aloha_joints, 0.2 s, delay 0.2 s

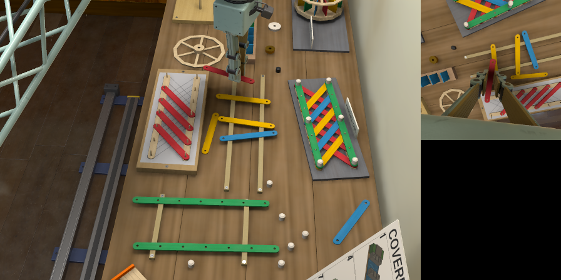R joints -59 53 76 0 51 80, 525 806 94, 1 1 -100, -36 -93 -1, 17. Torso joints 154. Camera 554 -377 1079, -6 68 -73, 100 8 0
[-1.022, 0.921, 1.322, -0.008, 0.882, 1.394, 0.10, 0.154]

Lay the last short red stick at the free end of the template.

[-1.087, 0.859, 1.469, 0.003, 0.815, 1.744, 0.08, 0.154]
